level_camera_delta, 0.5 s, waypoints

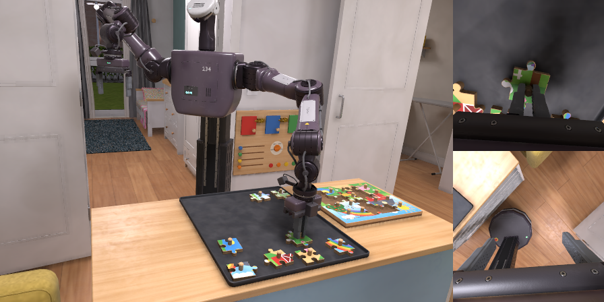R -415 162 1276, 0 100 0, -96 0 30, 110. L 247 516 909, 0 100 0, 83 0 55, 11. Base. Camera 547, 1 28 96, 100 -5 0

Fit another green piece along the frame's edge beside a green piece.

R500500501500500500500 L510455517500476500489 B500500500
